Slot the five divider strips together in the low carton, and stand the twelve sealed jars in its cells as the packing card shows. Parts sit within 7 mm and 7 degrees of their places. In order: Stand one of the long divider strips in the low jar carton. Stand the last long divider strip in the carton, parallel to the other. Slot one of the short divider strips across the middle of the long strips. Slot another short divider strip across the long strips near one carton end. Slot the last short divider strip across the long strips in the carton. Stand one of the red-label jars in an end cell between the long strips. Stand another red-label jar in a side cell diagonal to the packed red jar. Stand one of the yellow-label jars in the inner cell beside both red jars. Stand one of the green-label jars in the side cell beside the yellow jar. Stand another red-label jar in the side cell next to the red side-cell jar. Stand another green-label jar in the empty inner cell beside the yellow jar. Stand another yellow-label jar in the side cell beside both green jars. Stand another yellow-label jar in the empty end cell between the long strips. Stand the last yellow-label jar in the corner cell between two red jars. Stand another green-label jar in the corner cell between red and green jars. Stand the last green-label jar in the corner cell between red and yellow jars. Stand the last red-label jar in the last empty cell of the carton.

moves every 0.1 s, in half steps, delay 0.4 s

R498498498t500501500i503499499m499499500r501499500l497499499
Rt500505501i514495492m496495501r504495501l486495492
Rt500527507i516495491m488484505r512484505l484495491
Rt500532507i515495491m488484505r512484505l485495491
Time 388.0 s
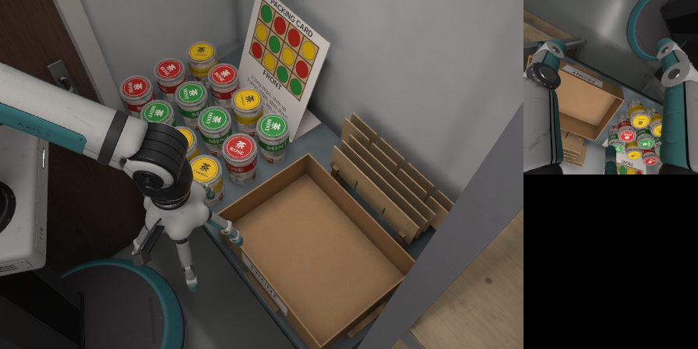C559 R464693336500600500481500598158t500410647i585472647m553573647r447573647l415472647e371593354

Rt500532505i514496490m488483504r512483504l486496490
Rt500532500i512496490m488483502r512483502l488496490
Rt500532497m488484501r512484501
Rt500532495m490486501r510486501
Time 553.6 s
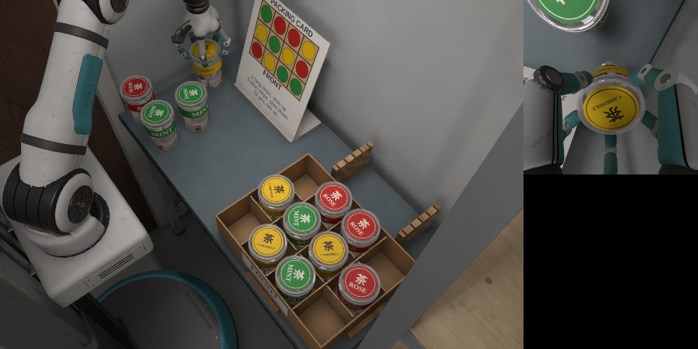C559 R459744500500600500496500600082t500451646i547485646m529540646r471540646l454485646e430628417

R560464409500508500500
R561464407498508500500
R562464409498510500500
R560464409500510500500
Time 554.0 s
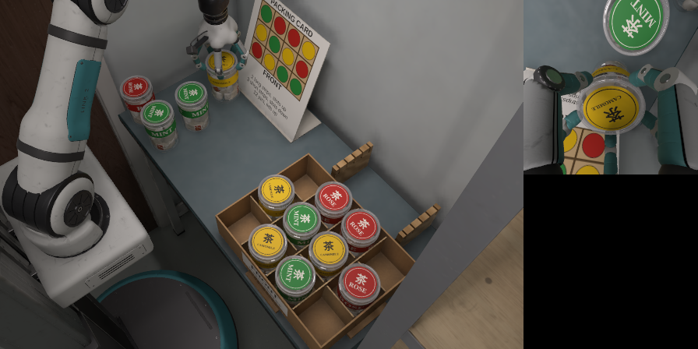C559 R471738483500600500501500600082t500451646i547485646m529540646r471540646l454485646e434617405

R560464409500508500500
R560464407498508498500
R560464407498508498500
R560464409500508500500
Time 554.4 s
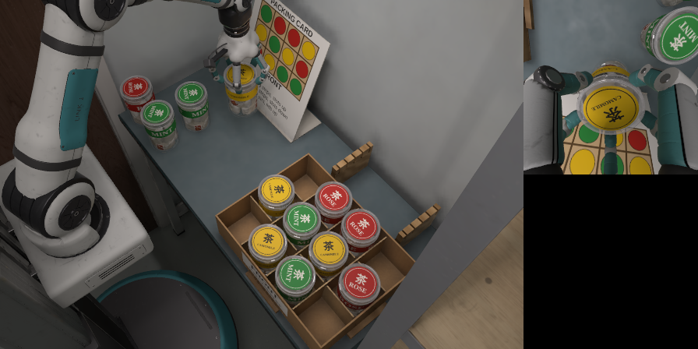C559 R486730462500600500509500600082t500451646i547485646m529540646r471540646l454485646e437609393

R562462409500508500500
R562464409498510500500
R560470409498510498500
R560474407500508498500
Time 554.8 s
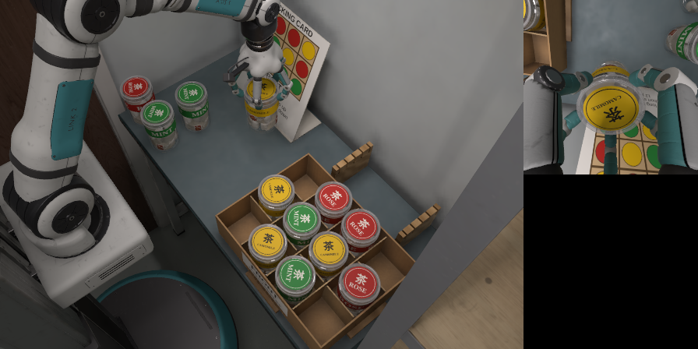C559 R499722443500600500515500599082t500451646i547485646m529540646r471540646l454485646e438604382

R563482404500508500500
R563490404500510500500
R563498404498510500500
R563500404498508498500
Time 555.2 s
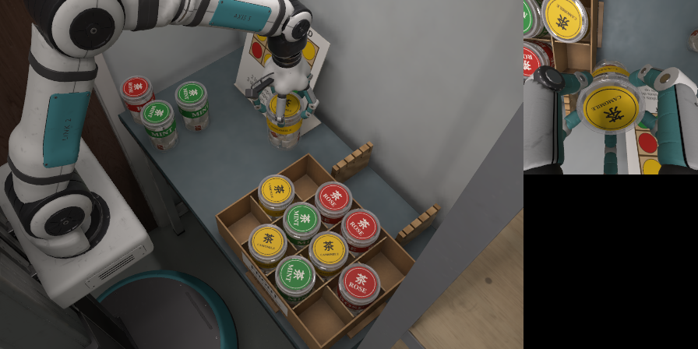C559 R512715424500600500521500598082t500451646i547485646m529540646r471540646l454485646e440602373

R563500406500508498500
R561500405500510500500
R561498405500510500500
R563500404500510498500
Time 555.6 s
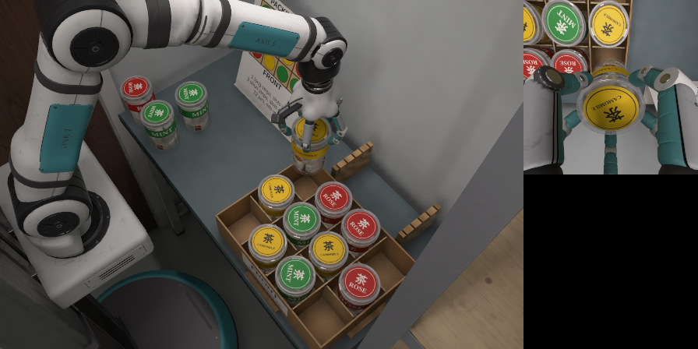C559 R526713405499600500528500596082t500451646i547485646m529540646r471540646l454485646e445602367

R563500406500508498500
R561500407498508498500
R561500407498510498500
R561498407500510500500
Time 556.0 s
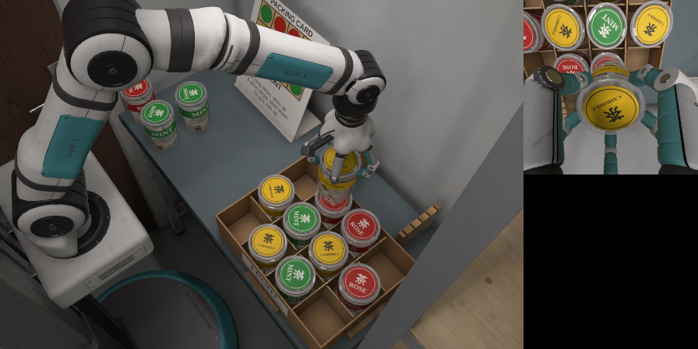C559 R540714385499600501534500594082t500451646i547485646m529540646r471540646l454485646e452606362

R555498414500508500500
R547500426500506498500
R533498447500504498500
R520498466500504498500
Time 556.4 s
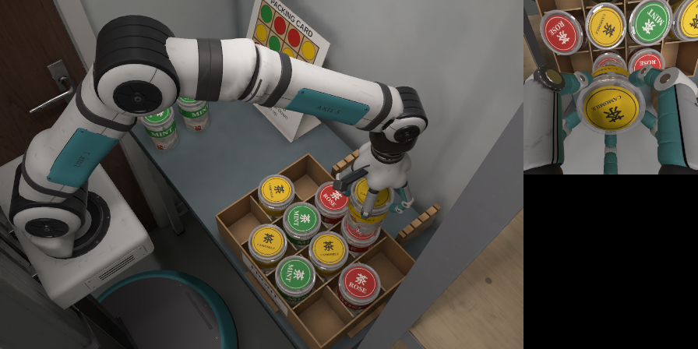C559 R555714365500600500540500591082t500451646i547485646m529540646r471540646l454485646e461611355

R510496486
R501498496
R496496501498500500500
R496498501
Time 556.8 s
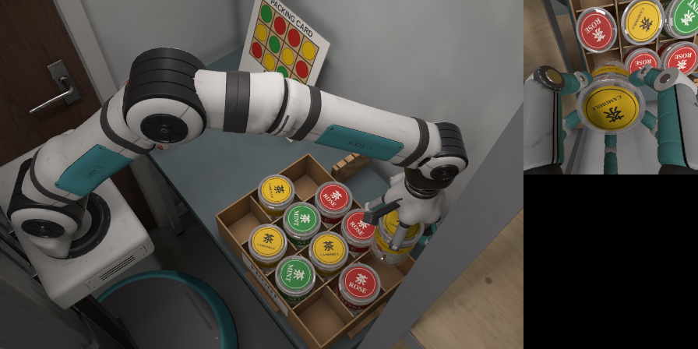C559 R565714349500600501545500589082t500451646i547485646m529540646r471540646l454485646e469618350

hold
hold
hold
R496496501
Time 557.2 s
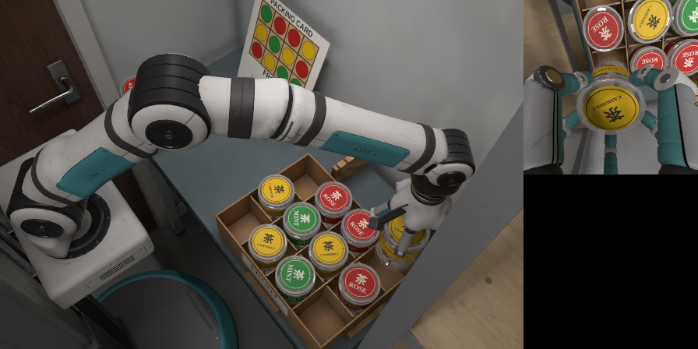C559 R567714347500600500546500589082t500451646i547485646m529540646r471540646l454485646e470619349

R494496503m492486497r510487497l515505497
hold
hold
hold
R496512499
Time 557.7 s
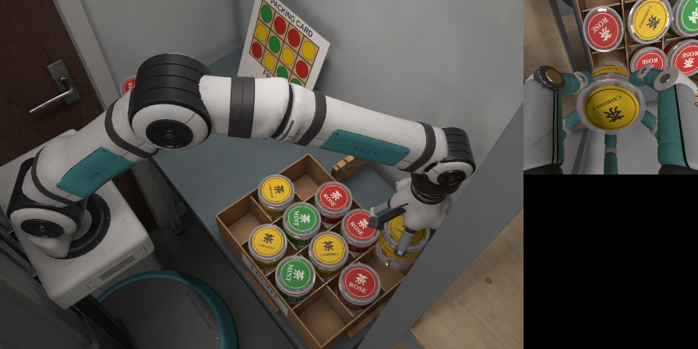C559 R567714348500600500546500589082t500451646i547485646m529540646r471540646l454485646e470619349

R496528499
R498544498502500500500
R498552498
R496552499
